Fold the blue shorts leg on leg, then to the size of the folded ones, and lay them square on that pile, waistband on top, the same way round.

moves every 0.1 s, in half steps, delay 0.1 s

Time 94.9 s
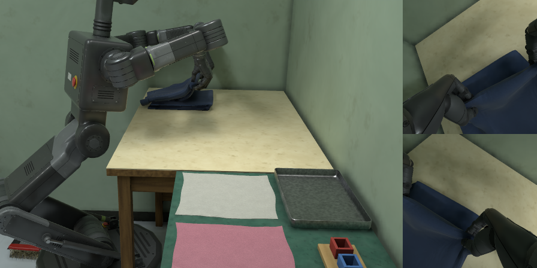C519 R496614726452586517587550495003t519531625i520549625m504550623r488545621l473549609e508547641 L499614772450586487413451506003t515473624i521456624m504454625r488453622l473412610e425573783

R531518495500500503500 L530520496
R525516495 L524516497
R520514496 L518512497502500501500
R510506498 L510506498
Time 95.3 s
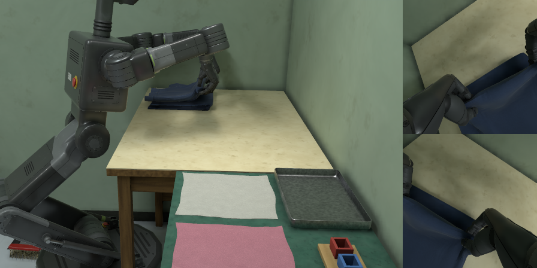C519 R502618726450585517586551495003t519531625i520549625m504550623r488545621l473549609e510550640 L505618772449585486414449506003t515473624i521456624m504454625r488453622l473412610e431575778

hold
L500496497
hold
hold
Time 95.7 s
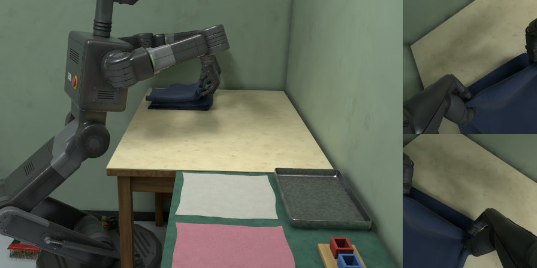C519 R503619726451585517586551495003t519531625i520549625m504550623r488545621l473549609e510551640 L506619772449585487414449506003t515473624i521456624m504454625r488453622l473412610e433575777

R501496496502500501500
hold
R500498497
hold
hold
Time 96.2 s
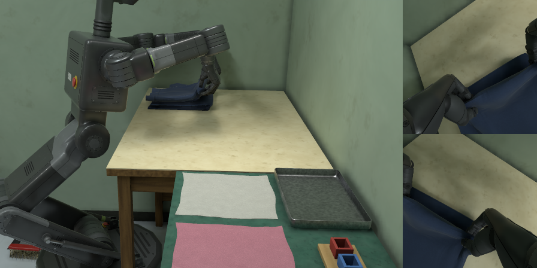C519 R503619726450585517586551495003t519531625i520549625m504550623r488545621l473549609e510552640 L506619772449585487414449506003t515473624i521456624m504454625r488453622l473412610e433575777

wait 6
R503500497500502500500 L504500498
R507502495 L508504497
R511506496502502501500 L513506498
R514508496 L514508499502502501500
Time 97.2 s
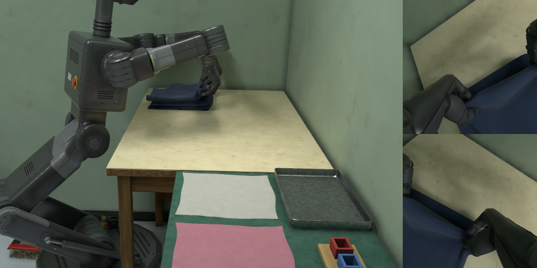C519 R505620726450585518585552494003t519531625i520549625m504550623r488545621l473549609e511552640 L508620772449585486414449506003t515473624i521456624m504454625r488453622l473412610e435575776

R515510495500500503500 L515510497
R517510496 L517510496500500503500
R517512496 L517510496
R517512496502500501500 L518510497
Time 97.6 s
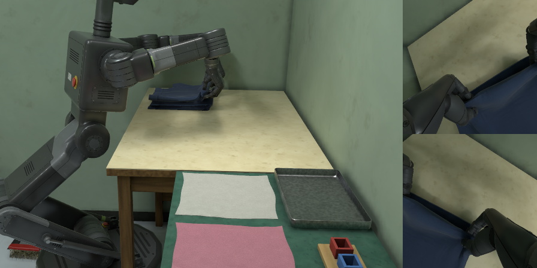C519 R508623726449584518585553494003t519531625i520549625m504550623r488545620l473549609e511555639 L512623772447584487415448506004t515473624i521456624m504454625r488453622l473412610e440576772

R517510496 L515510497502500501500
R515508497 L514508496
R513508498499500502500 L511506496
R508506497 L510504498500502500500
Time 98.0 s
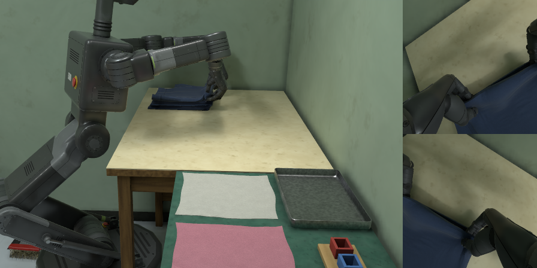C519 R512625726448583518584554494003t519531625i520549625m504550623r488545621l473549609e512557639 L515625772447584487415447506004t515473624i521456624m504454625r488453622l473412610e444576768

R505502497 L504502498
hold
hold
R500498497
Ri499485493r500499500l500501500 Li498510495
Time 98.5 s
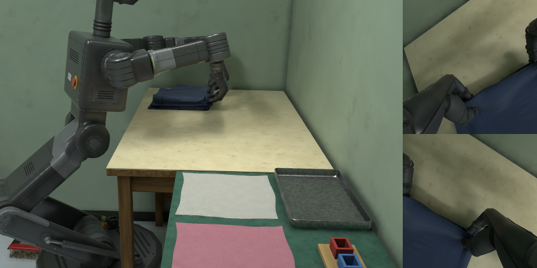C519 R512625726447583518584554494004t519531625i520549625m504550624r488545621l473549609e512558639 L516626772446583487416447507004t515473624i521455624m504454625r488453622l473412610e445576767

R500498497500502500500t498519494i500495498m500504500r499508501l498507502 L500498497502500501500t501485496i499501499m500497499r499492501l499500500
R500496497501504498500t497499499i501513501m500513501r499520502l497517502 L501496498500500503500t500499500i500482503m500483501r498481502l500505500
R500494497t496485500i500527501m500524501r499531502l500528500 L501494498t500510501i500473502m500475501r499476501l500507500
R500494497t497482500i500522500r500521500 L500492497t499514501i500474501m500474500r500475500l501504499
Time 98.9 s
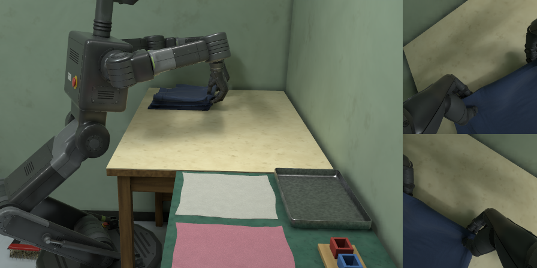C519 R513625725448583519584554493019t517529624i521562627m504563625r487564623l470566611e512557639 L516626772445583487416446506020t515474624i521439626m504438626r486436623l472418611e447576765

R500494497t498485500i500517498m500515500r501511499 L500492497500502497500i500482498m500484499r500486499l500502498
R498492499500500497500t499494500i500506498m500506500r501505499l501505499 L500492497t500505500i500492499r501493499l500500499
R498492499t500499500i500502499 L500492497500500497500t500501500
R498494499
